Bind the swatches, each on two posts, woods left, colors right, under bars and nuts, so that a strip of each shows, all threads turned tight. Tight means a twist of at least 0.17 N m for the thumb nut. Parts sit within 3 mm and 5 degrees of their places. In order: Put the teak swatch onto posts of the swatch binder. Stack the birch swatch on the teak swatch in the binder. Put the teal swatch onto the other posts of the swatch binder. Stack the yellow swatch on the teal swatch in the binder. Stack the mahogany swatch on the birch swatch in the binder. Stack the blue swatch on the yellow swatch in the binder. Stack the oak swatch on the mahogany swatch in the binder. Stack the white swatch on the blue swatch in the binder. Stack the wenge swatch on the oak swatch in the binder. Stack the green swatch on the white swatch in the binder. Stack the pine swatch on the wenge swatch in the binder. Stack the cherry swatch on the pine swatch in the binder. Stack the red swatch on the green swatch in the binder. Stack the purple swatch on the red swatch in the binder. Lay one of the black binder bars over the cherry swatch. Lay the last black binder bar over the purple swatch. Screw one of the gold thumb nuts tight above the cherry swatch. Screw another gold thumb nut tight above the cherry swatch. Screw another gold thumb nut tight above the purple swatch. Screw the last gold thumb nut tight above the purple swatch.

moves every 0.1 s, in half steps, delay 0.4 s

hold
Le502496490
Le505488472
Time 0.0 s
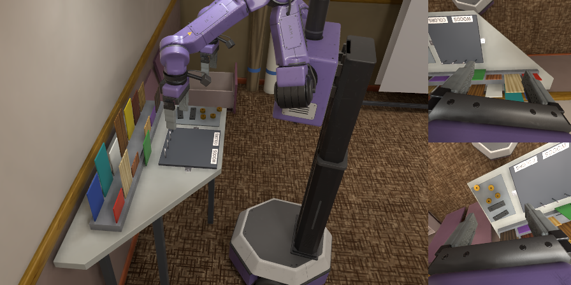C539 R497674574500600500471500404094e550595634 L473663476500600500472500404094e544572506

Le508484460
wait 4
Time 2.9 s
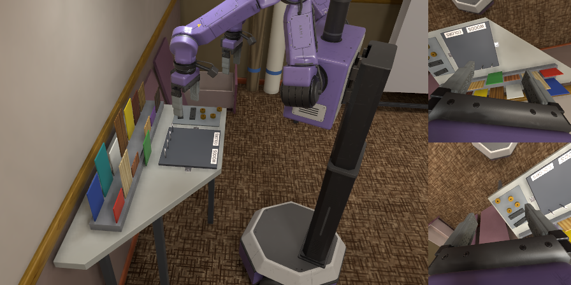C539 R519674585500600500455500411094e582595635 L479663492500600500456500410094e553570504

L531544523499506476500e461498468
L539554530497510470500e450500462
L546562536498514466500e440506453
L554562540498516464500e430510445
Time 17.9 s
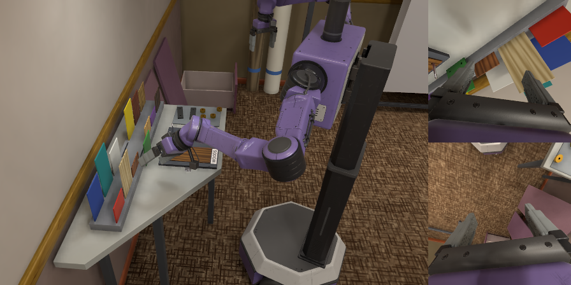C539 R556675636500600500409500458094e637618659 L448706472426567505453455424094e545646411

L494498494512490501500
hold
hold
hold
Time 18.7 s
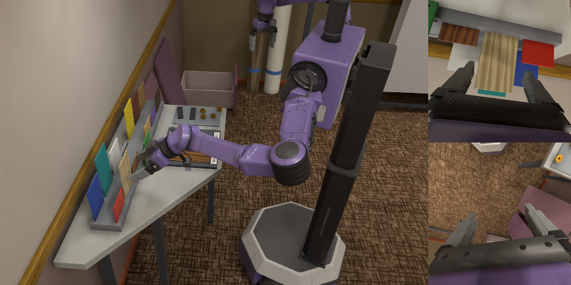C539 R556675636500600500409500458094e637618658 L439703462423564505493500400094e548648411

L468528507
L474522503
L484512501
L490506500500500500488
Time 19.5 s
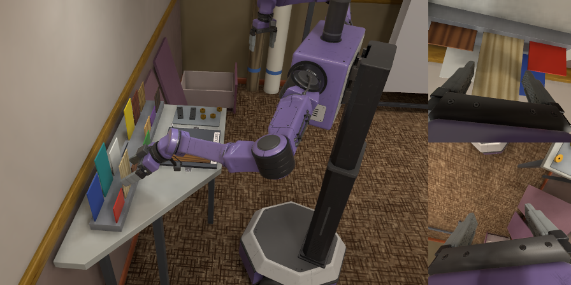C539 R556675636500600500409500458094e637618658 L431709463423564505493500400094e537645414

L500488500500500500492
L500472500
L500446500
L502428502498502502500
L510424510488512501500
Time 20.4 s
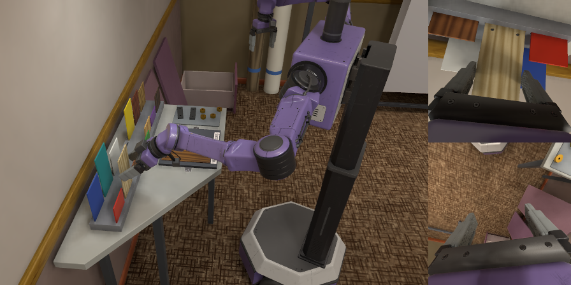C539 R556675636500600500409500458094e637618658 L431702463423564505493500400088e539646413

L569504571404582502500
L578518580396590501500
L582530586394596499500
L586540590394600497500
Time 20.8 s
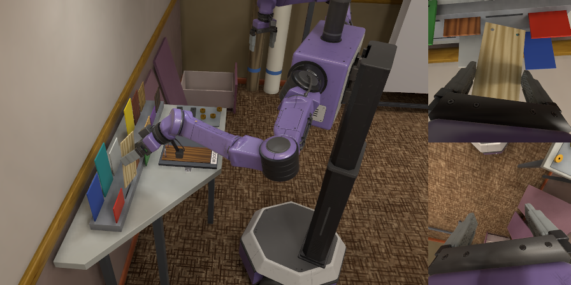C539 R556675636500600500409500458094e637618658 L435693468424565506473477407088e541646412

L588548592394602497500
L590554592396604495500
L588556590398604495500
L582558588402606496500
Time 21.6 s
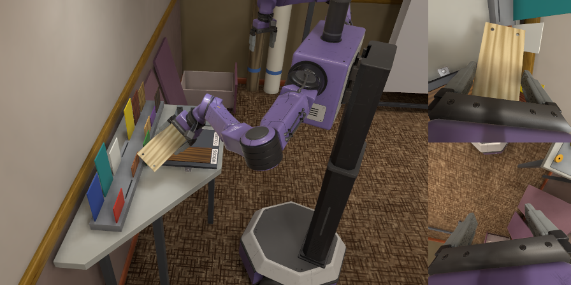C539 R556675636500600500409500458094e637618658 L462703496432573505435436541088e528641418

L536534544446568496500e454498554
L521522525468542497500
L511510513
L504502502496506500500
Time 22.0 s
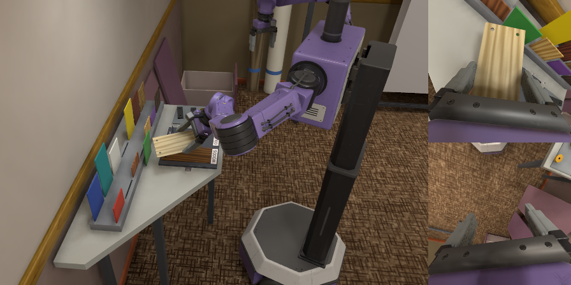C539 R556675636500600500409500458094e637618658 L474713510437578505477475594088e514640429

hold
hold
hold
L500502498
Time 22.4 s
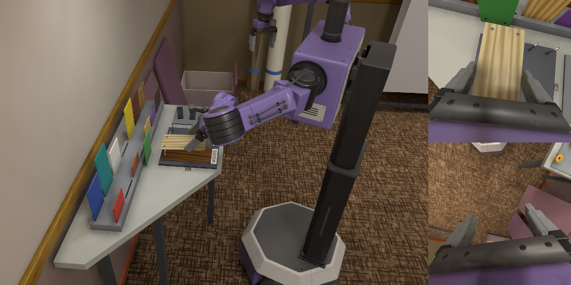C539 R556675636500600500409500458094e637618658 L479718516441580505507499600088e507640436

L500506496
L500512496
L500516498
L500524500
L500530500
L500538500
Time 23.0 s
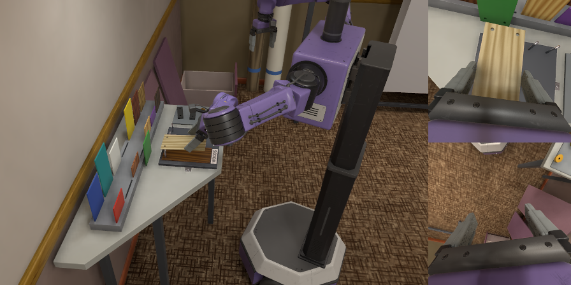C539 R556675636500600500409500458094e637618658 L479718515441580505507500600088e507640436

L500544500
L500544500
L502538500
L502524500
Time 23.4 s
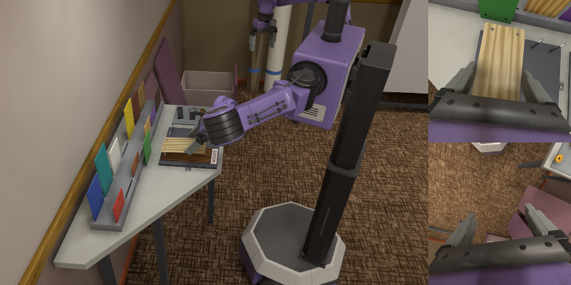C539 R556675636500600500409500458094e637618658 L479722515441580504507500600088e507641437

hold
hold
hold
L500500500500500500510
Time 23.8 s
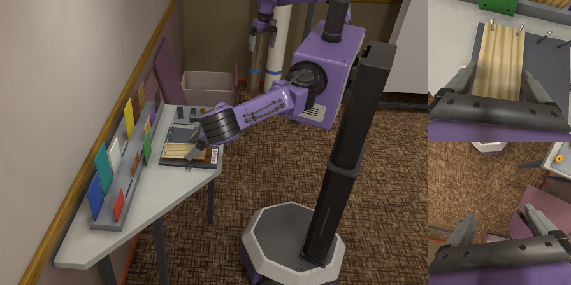C539 R556675636500600500409500458094e637618658 L479729515441580504507500600088e505642440

L500500500500500500505
L500498500
L500488500
L498476498502498500500
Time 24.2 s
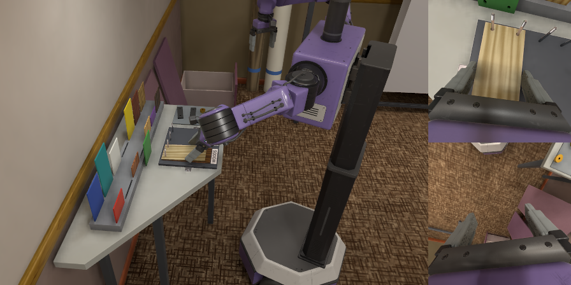C539 R556675636500600500409500458094e637618658 L479730515440580505507500600088e504643441

L488464491512486501500
L477458479524468501500
L460454464542446502500
L446452452556428501500
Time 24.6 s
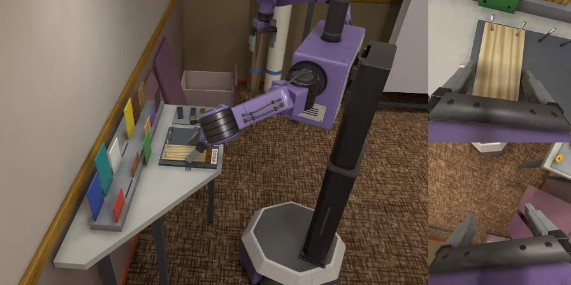C539 R556675636500600500409500458094e637618658 L479730515440580504507500600093e504643441

L431452439572412501500
L421452428582402502500
L412452420588394502500
L406452416592392502500
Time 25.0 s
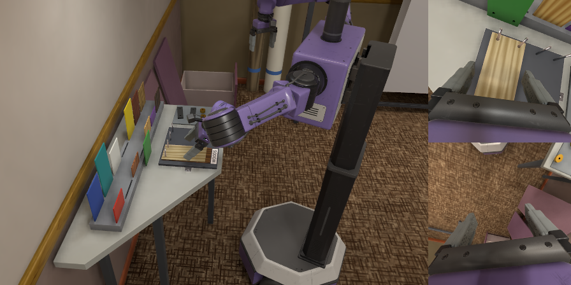C539 R556675636500600500409500458094e637618658 L476723512439579505492488599093e508641435

L400452411596392502500
L398454409600392503500
L398454407602394503500
L398458407602396503500
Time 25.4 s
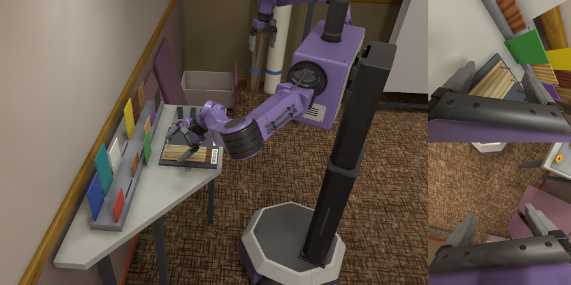C539 R556675636500600500409500458094e637618658 L464715501436576505445449567093e520641424

L402460411602398503500
L408464416602402501500
L415466424598408500500
L425470433592416500500
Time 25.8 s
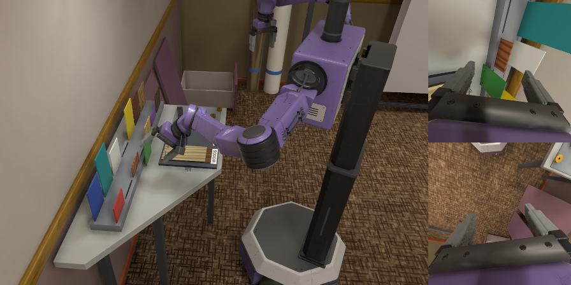C539 R556675636500600500409500458094e637618658 L447708486431572506428432488093e529642417

L438476445578430502500
L454482458562444501500
L471488473538466502500
L487494487520482501500
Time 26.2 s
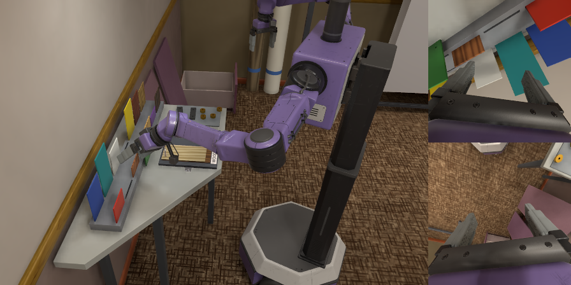C539 R556675636500600500409500458094e637618658 L431701472427568506457461418093e532642416

hold
hold
hold
L488510503
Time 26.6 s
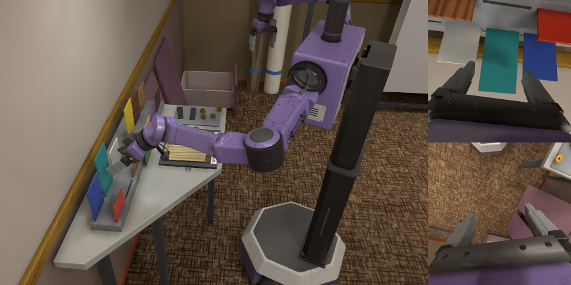C539 R556675636500600500409500458094e637618658 L422698464425566506490498400093e532642416

L476518507
L464528508500502500500
L462532506
L466528504
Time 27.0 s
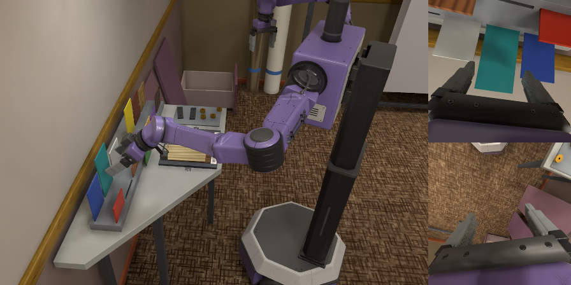C539 R556675636500600500409500458094e637618658 L421698463424565506493501400093e532642416

L476522503
L484514501
L492506502500500500489
L496502500
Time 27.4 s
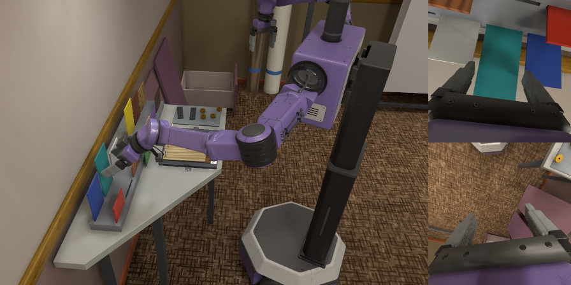C539 R556675636500600500409500458094e637618658 L416702464424565506493501400093e526641419

hold
hold
L500498500500500502492
L498488500
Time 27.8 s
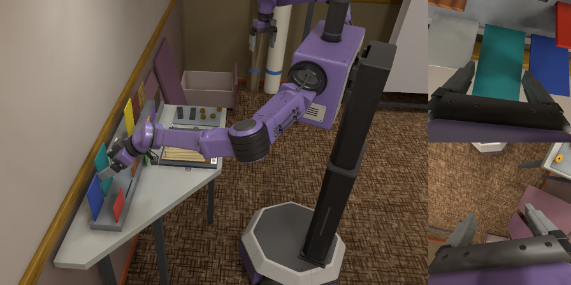C539 R556675636500600500409500458094e637618658 L413705464424565506492501400088e523640422

L498472500
L498446500500500500500
L502428502498502500500
L516424509484512501500
L533434522466526502500
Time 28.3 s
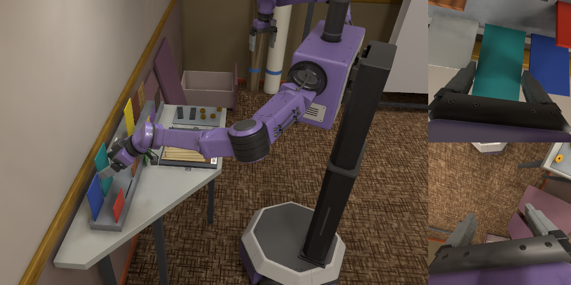C539 R556675636500600500409500458094e637618658 L413704464424565506492501400088e523640422

L558452543446544504500
L577470566430558503500
L598490589414572504500
L611506605404580504500
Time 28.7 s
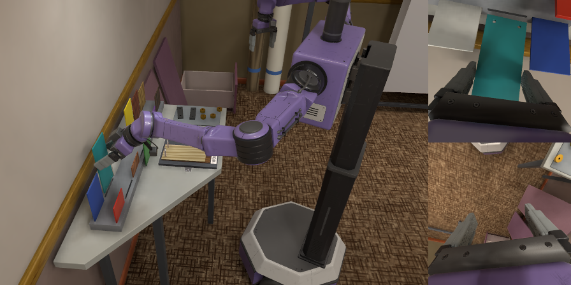C539 R556675636500600500409500458094e637618658 L414693465424565506489496401088e525640420

L621522620396588503500
L626532630392594503500
L628544634390598501500
L628550636392600501500e421482559
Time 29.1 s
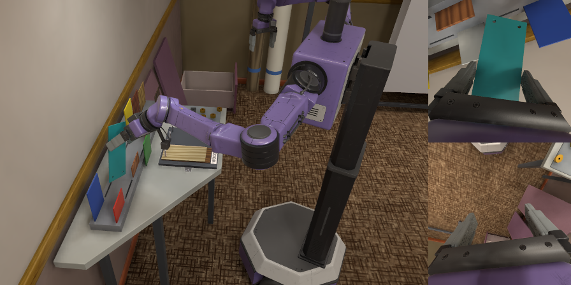C539 R556674636500600500409500458094e637618658 L427688476425566505458458420088e529641417

L626556636392600499500e404482580
L624562636394602495500e393486607
L618566633398602493500
L612572629402604492500
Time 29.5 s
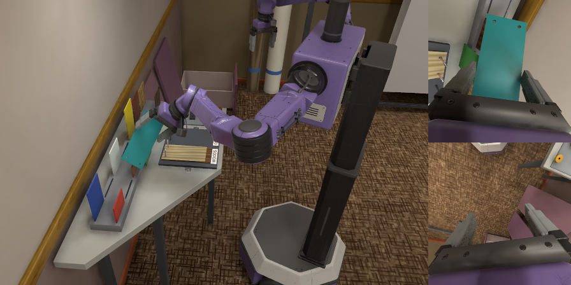C539 R556675636500600500409500458094e637618658 L447693498426567503433427490088e524639420

L603572621410600490500
L593568608418594488500e437496651
L578560592432582489500
L561550573448566490500
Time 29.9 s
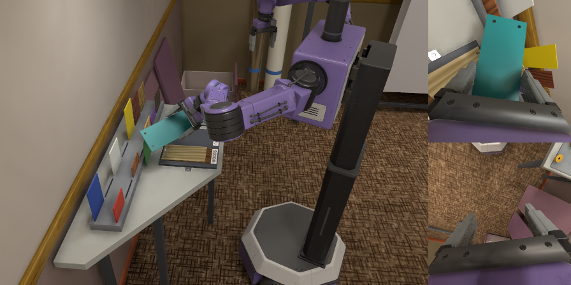C539 R556674636500600500409500458094e637617658 L467704520430572503449447568088e507636436

L538530546468542493500
hold
L506504504496508498500
L500500500
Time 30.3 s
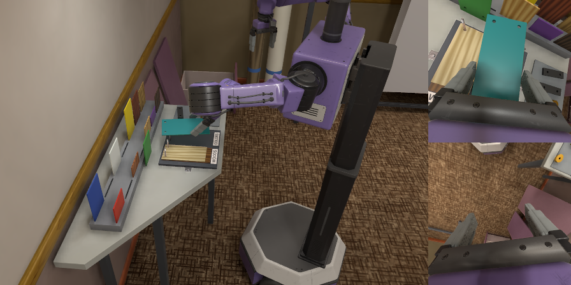C539 R556675636500600500409500458094e637618658 L482715538437578504494490599088e495635462

hold
hold
L500502500500498500500
L498504500498498498500
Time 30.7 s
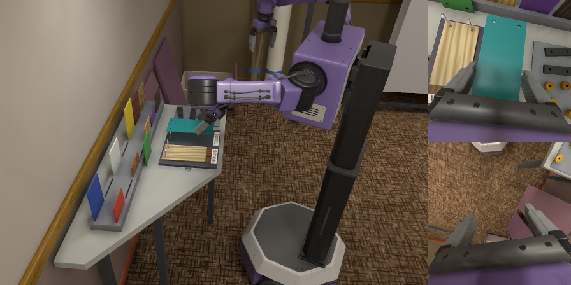C539 R556675636500600500409500458094e637618658 L486718542440580505508500600088e493635470

L498510498
L498514500
L500524500
L502532500e498522508
L502542500e500528510
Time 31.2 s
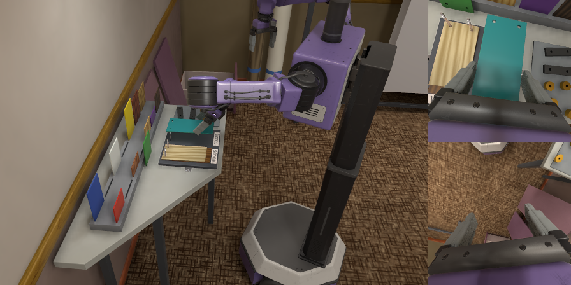C539 R556675636500600500409500458094e637618658 L486718542440580504507500600088e493635470

L500548500e499532512
L500548500
L500544500
L500528500
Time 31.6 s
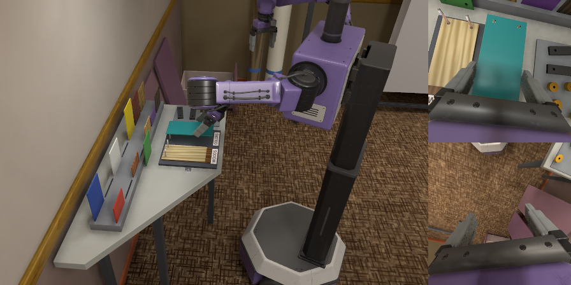C539 R556674636500600500409500458094e637618658 L485722542441581504507501600088e493637471

hold
hold
hold
hold
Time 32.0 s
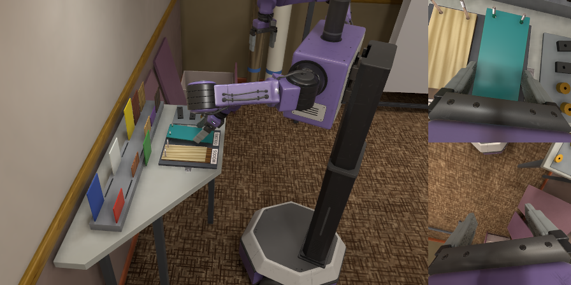C539 R556675636500600500409500458094e637617659 L485729542441581504507501600088e493641473

L500502498500500494500
L500504498499500488500
L500504498499500484500
L500502500499500484500
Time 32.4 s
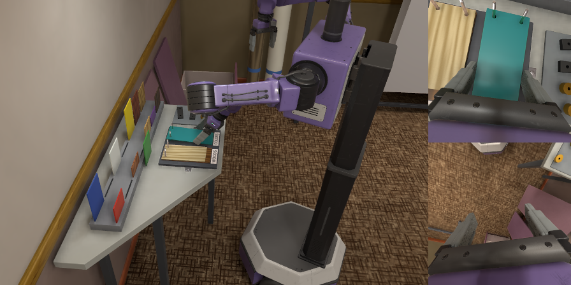C539 R556675636500600500409500458094e637617659 L485731542441581504507500600088e493642474

L502502500499500488500
L502500500498500494500
hold
hold
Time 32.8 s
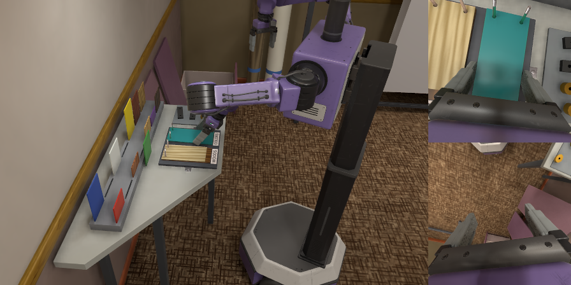C539 R556675636500600500409500458094e637618659 L485731542447585504507500600088e493641472

hold
L500500500
L500500500500500500510
L500500500500500500505
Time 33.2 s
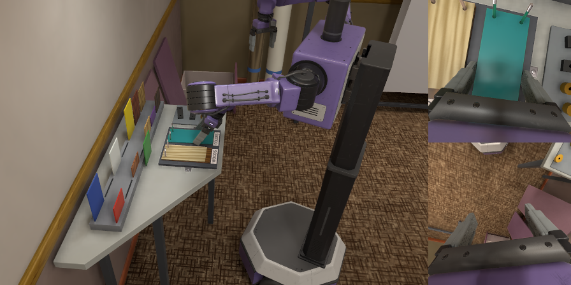C539 R556675636500600500409500458094e637617659 L486731542450587503507501600088e493640472

hold
hold
L500494500
L500482500
L494470500506490500500e500490490
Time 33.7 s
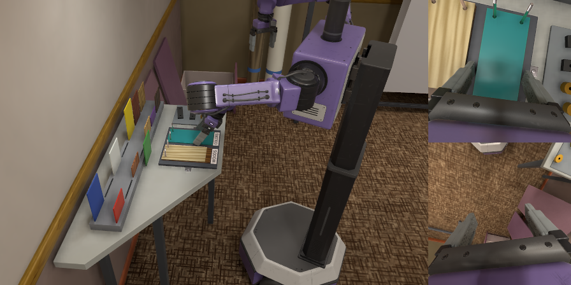C539 R556674636500600500409500458094e637617659 L486731542450587503507501600093e493640472

L484462499514474503500e503492478
L468458501528452503500
L454456500544432506500
L438456499558414507500
L428456499568400509500e503502468
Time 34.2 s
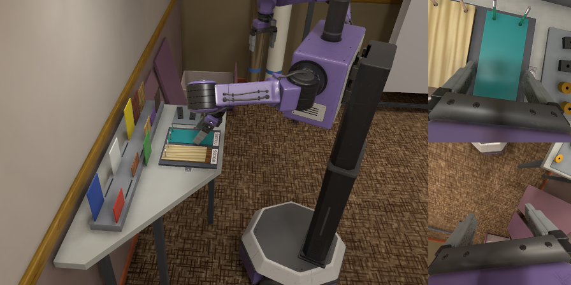C539 R556675636500600500409500458094e637618659 L485729542450587503506500600093e493639471

Re500502500 L418456496576390507500e507508468
L410456496582386510500e507514470
L402456496588386510500e507512472
L398458495592386510500e507516478
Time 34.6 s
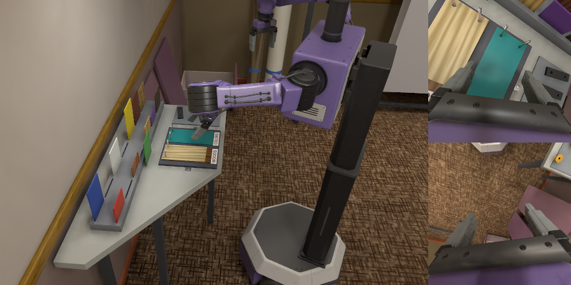C539 R556675636500600500409500458094e637618658 L479722542446584503472479594093e494638467

L398460497596388510500
L398462497598390510500
L400466497600394510500
L404468498602398511500e502522496
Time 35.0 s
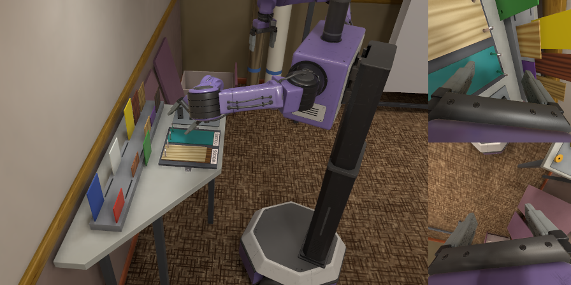C539 R556674636500600500409500458094e637618659 L464715542439579504428443541093e495640462

L410472498602404511500e502526498
L420476496598412508500e502526498
L432478497588424508500e502522500
L446484498574438505500
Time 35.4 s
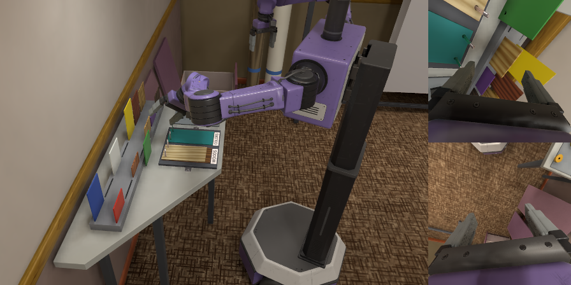C539 R556675636500600500409500458094e637617659 L447708541432573504433439458093e495642460

L462490498554456504500
L480494499530476503500
hold
hold
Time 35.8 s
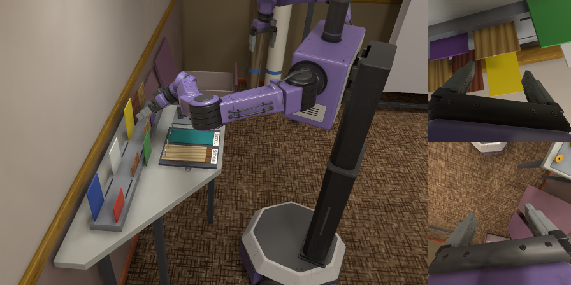C539 R556675636500600500409500458094e637618659 L433704540425566505473477407093e496646460

L500500500500500500500
L500500500
L498502502
L488510503
